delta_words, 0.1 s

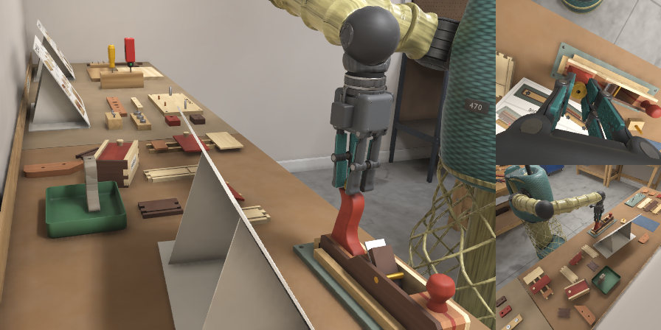R 185 294 771, 0 100 0, 47 0 -88, 23. Base. Camera 1324, 1 34 94, 100 -3 0

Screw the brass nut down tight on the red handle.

R right 0 cw 26 close 10 B500500500
